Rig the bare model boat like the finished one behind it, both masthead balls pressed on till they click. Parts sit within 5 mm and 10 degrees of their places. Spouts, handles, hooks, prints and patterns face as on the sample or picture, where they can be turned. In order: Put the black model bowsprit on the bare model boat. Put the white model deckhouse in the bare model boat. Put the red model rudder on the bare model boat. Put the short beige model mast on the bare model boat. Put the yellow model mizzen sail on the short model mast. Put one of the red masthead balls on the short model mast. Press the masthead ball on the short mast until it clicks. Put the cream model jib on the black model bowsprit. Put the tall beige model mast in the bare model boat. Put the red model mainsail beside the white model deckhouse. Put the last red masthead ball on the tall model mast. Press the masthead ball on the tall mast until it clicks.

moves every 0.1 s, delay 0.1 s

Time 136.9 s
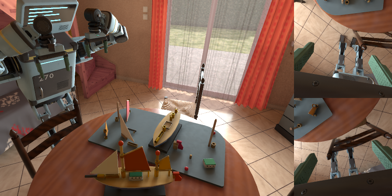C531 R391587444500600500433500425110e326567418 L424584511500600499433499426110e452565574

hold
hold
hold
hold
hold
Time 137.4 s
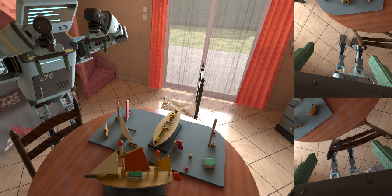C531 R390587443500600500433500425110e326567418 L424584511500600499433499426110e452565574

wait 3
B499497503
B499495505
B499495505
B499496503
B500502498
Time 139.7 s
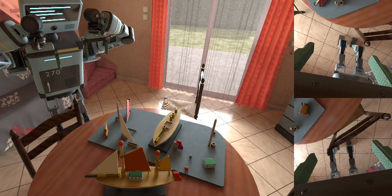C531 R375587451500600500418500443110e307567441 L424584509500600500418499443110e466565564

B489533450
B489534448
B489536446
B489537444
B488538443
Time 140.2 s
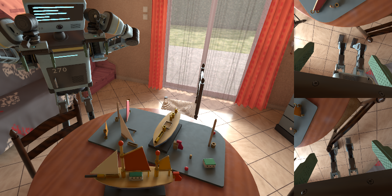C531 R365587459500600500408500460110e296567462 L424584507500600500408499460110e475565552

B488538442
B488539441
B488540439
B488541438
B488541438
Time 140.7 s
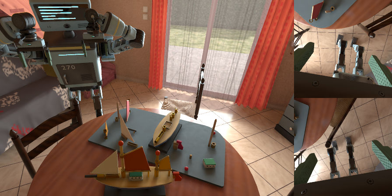C531 R355587470500600500402500481110e289567489 L423584504500600500402499481110e484565537

B487541438
B487541437
B487541438
B488541438
B488541439
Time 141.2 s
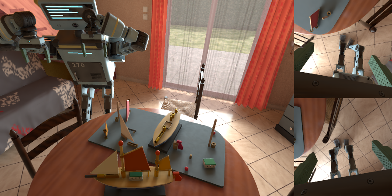C531 R348587485500600500400500505110e288567519 L422584502499600500400499505110e489565520

B488540439
B488540440
B488539441
B488538442
B488537444
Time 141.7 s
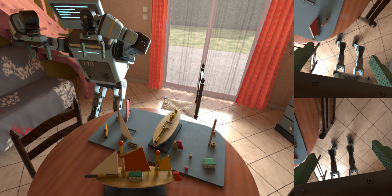C531 R345587500500600500404500527110e294567546 L421584499499600500404499528110e489565502

B489536446
B489534447
B489533449
B490532452
B491530454
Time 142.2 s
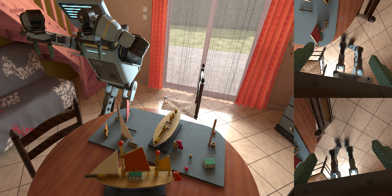C531 R345587512500600500411500545110e304567570 L419584498499600500411499545110e487565486

B491528457
B491527459
B492525462
B492523465
B493521469
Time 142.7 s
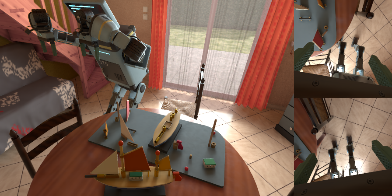C531 R347587524500600500420500560110e316567586 L417584497499600500420499560110e482565474

B494519472
B494516475
B495514478
B496512481
B497510484
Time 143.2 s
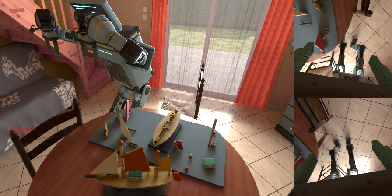C531 R349587531500600500427500568110e325567596 L416584496499600500427499568110e479565467

B497507488
B498505492
B499503496
hold
hold
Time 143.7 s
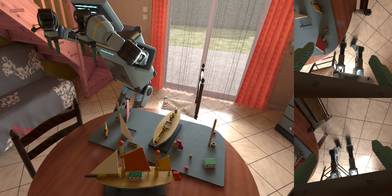C531 R350587534500600500429500571110e328567599 L416584496499600500430499571110e477565465

hold
hold
hold
hold
R500502500 L500502500
R499508499e498508498 L499508499e498508498
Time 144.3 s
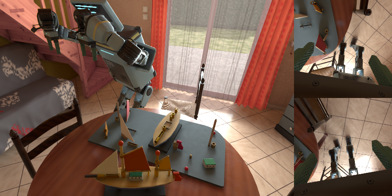C531 R350587533500600500429500571110e328567599 L416584496499600500430499571110e477565465

R499516499501500499500e497516497 L499515499501500499500e497516497
R499523499e496522497 L499522499e497522496
R499525500e495524499 L500525499e499524496
R500525500e495524500 L500525500e500524496
R501523501e496523499 L500523501e499523497
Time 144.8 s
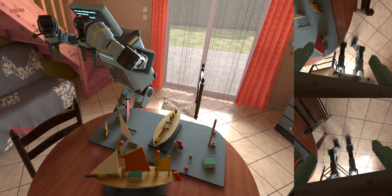C531 R349597533501600501429500571110e326575598 L415593495500600501430499571110e476574463

R501521500e497522498 L500521501e498522497
R500519500e497520498 L501520500e498521497
R500517500e497518499 L500518500e499518498
R500517500e498517499 L500517500e499517498
R500519501e497519499 L500518501e499519498
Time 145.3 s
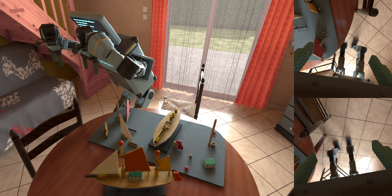C531 R349608533501600501429500571110e324587598 L415605496500600501430499571110e475586461

R500520500e497520499 L500520500e499520497
R501518500e497519499 L500518500e499519497
R501516500499500501500e498517499 L501516500499500501500e499517498
R500513501e499516499 L501513501e498516499
R500508501e500511499 L500508501e498512499
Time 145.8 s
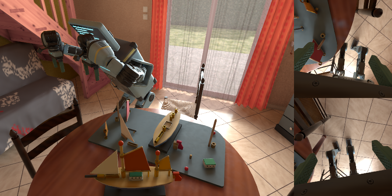C531 R350619533500600501429500571110e323597597 L415615496500600501430499571110e474596460

R500502500
R501499500 L500500500
hold
hold
hold
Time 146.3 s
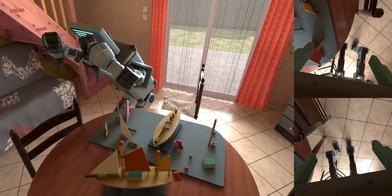C531 R350620534500600500429500571110e323600597 L416617496499600500430499571110e474599460

L506501497499501500460e509498500
L513500494499503501460e521495501
L522500490499506502460e528501499
L530500485498508503460e535508498
L539500480497510504460e547511500
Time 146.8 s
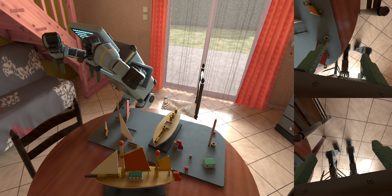C531 R350620534500600500429500571110e323600597 L422617492497600499434499576067e481598460

L546500477496513504500e558513504
R500500500 L550500476496515505500e563513511
L552501475496516506500e566518517
L552505475496517506500e563525521
L550511476497518506500e559533524
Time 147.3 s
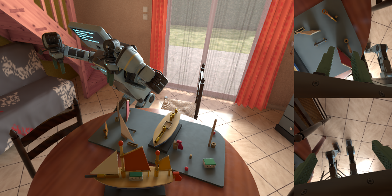C531 R350620533500600500429500571110e323600597 L445617480487599494453499588034e513606462

L546521477497518507500e554540527
L542531480497518507500
L535540484498518507500
L527547488499518507500
L519552491499518507500
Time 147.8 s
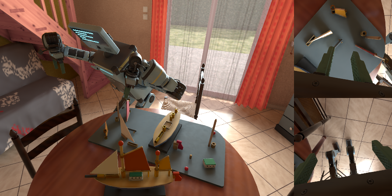C531 R350620533500600500429500571110e323600597 L469633467470595498489499599034e543626479

L514555494499517508500
L508557497500517508500e520517538
L504558499500517507500e513514529
L501556500500516507500e509511522
L500553501501514506500e506507515
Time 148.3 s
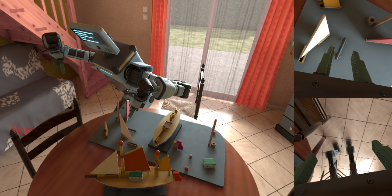C531 R350620533500600500429500571110e323600597 L475664464458590509521499598034e558636500

L500546502501511505500
L500537501501509504500
L500525501500506502500
L500516501500504501500
L500508500
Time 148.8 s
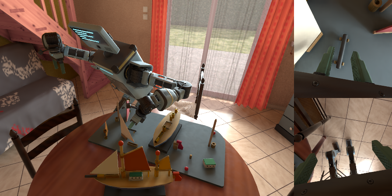C531 R350620533500600500429500571110e323599597 L475684465454587519537500593034e560638504

hold
hold
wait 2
L498504501
L496508502499500501500
L494511502
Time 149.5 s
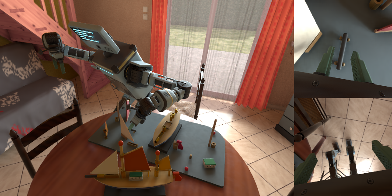C531 R350620533500600500429500571110e323599597 L474686465454587519538500593034e559637503

L493513502
L494511502e498503496
L496508502500500500466
L498504501
hold
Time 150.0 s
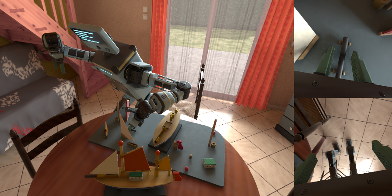C531 R350621533500600500429500571110e323600597 L471692466454587519538500592029e559638502

hold
L500499500
L500494500
L502487500500499500500
L509480500500493500500
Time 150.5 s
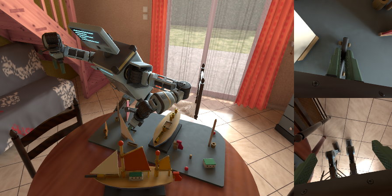C531 R350620533500600500429500571110e323600597 L471691466454587519538501592010e559638502

L519475499501486500500
L532473494501479500500e512507538
L542474488500475500500e510508541
L540477475500472500500e505504526
L532480463500470500500e502499509
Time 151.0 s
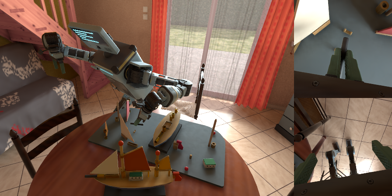C531 R350620533500600500429500571110e323600597 L484678463450586505510500600010e564640517

L522483449500468499500e499492489
L514485441500466499500e496491476
L510486437500466500500e493489468
L510488437499466500500e491488467
L514492439499467499500e490489468
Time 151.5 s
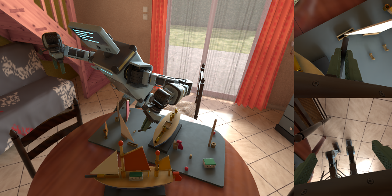C531 R350620533500600500429500571110e323600597 L494669439455587479457499590010e562637511

L518495444499470499500e490491471
L520503455499475500500e491494478
L518509466499481500500e493496484
L512513480500487499500
L506513490500492499500
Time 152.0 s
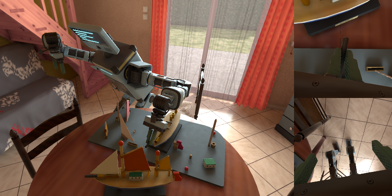C531 R350620533500600500429500571110e323600597 L503668409473587458415499553010e557632497

L502509497
L500503500499499500500
hold
L500500500
L500501500
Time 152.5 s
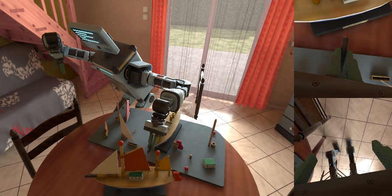C531 R350620533500600500429500571110e323600597 L504671406477586455411500546010e557632497

L500504501
L502506502
L503505504
L503503507501500500500
L504502509
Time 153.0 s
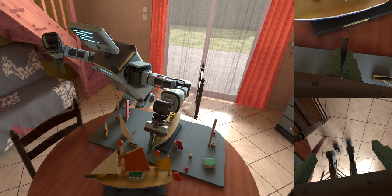C531 R350620533500600500429500571110e323600597 L505673407477586455412500547010e557632498

L505501509
L506500511
L506500513
L506500513
L505500510
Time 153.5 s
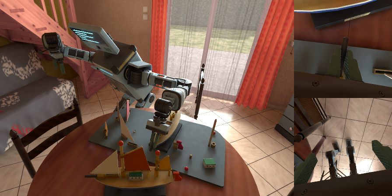C531 R350620533500600500429500571110e323600597 L507673411477586456412500547010e559632503

Le502505504
hold
hold
hold
L501500502
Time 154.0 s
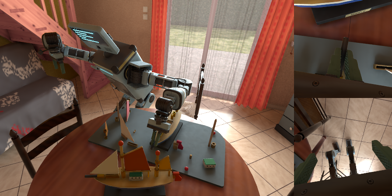C531 R350620533500600500429500571110e323600597 L509673414477587456412500547010e560634505

hold
L501500503
L502500504
L502500504
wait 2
L500499502496500497500
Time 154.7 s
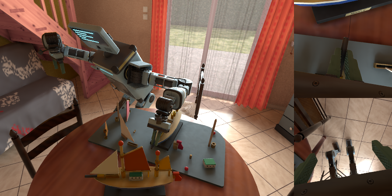C531 R350620533500600500429500571110e323600597 L509673415477587456412500547010e561634505

L500498502492500494500
L501499501496499494500
L502501501502498498500
L501502501508499507500
L500501502511502514500
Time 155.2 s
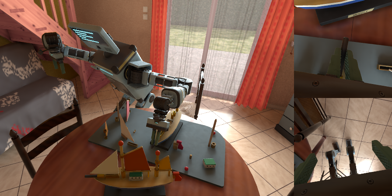C531 R350620533500600500429500571110e323600597 L509673415481586452411506545010e561633506

L499500502506504511500
L499499502500503504500
L500499501497501497500
L501499501496498493500
L501499501497498494500
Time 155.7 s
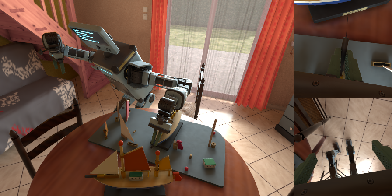C531 R350620533500600500429500571110e323600597 L509673415472586457413496548010e561633506

hold
hold
L501500501497500493500e500501500
L501500502494500486500
L501500502492500483500
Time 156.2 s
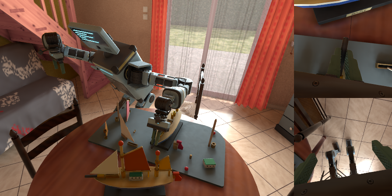C531 R350621533500600500429500571110e323600597 L509673415482586452412508547010e561633507

L501500502493500485500
L501500502499500497500
L501500502506500510500
L501500502508500516500e502507505
L501500502508500516500
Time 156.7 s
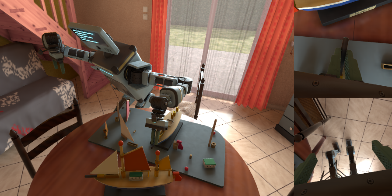C531 R350620533500600500429500571110e323600597 L509673415486585450413513547010e561631506

L501500502509500517500
L501500502509500517500
L501500502508500517500
L501500502507500514500e499508499
L501500502502500502500
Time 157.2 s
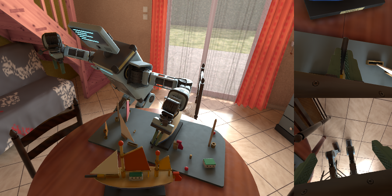C531 R350620533500600500429500571110e323600597 L509673416462584462413482547010e561634507

L501500502496500490500
L501500502493500484500
L501500502493500484500
L501500502495500490500
hold
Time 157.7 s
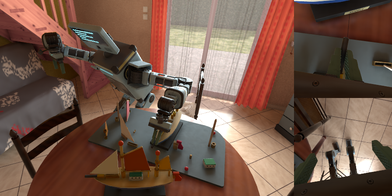C531 R350620533500600500429500571110e323600597 L509673416475586455412499547010e562633508

hold
L501500502498500493500e500500500
L501501502494500486500
L501500502492500483500
L502500502492500483500
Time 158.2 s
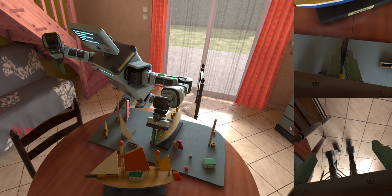C531 R350620533500600500429500571110e323600597 L510673416487585449413515547010e562632508

L502500501493500483500
L501500501494500485500e499498495
L501500502499500496500
L501500502505500509500
L501500502508499516500
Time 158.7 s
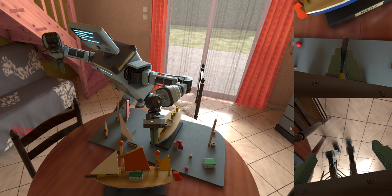C531 R350620533500600500429500571110e323600597 L510673416501581441417534545010e561629506

L501500502508499517500
L501500502508500517500
L501500502509500517500
L500500502509500517500e501509503
L500500502508500517500
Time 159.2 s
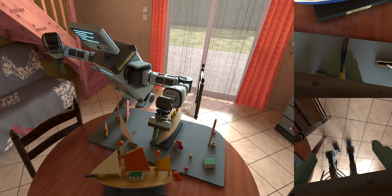C531 R350620533500600500429500571110e323600597 L510673417475586455412499547010e562631508

L500500502508500517500
L500500502509500517500
L500500502509500517500
L500500502507500514500
L501500502501500503500
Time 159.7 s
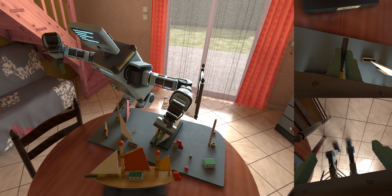C531 R350620533500600500429500571110e323600597 L510673417452582468416468545010e562635508

L501500502496500490500e501498503
L501500502493500484500
L501500502492500483500
L501500502492500483500
L501500502493500483500
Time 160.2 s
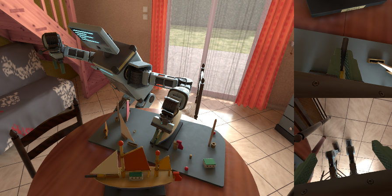C531 R350620533500600500429500571110e323600597 L510673417464585461413484546010e562634509

L501500502493500483500
L501500502492500483500e501495501
L501500502492500483500
L502500502492500483500
L502500502493500483500
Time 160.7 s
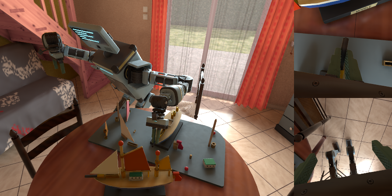C531 R350620533500600500429500571110e323599597 L510673418492584446414522546010e562630509

L501500501494500485500
L501500501499500497500
L501500502505500510500e501505505
L501500502508500516500
L501500502508500517500
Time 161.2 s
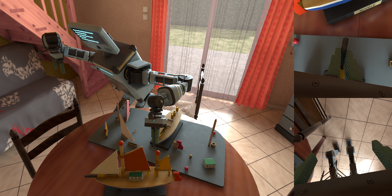C531 R350621533500600500429500571110e323600597 L511673418496583444415527546010e562628508

L501500502508500517500
L501500502508500516500
L501500502509500516500e501509503
L500500502509500517500
L500500502508500517500
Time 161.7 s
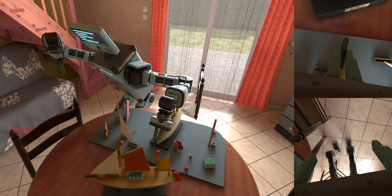C531 R350620533500600500429500571110e323600597 L511673418473586456412496547010e563631510

L500500502508500517500
L501500502509500517500
L500500502508500515500
L501500502502500503500
L501500502495500490500
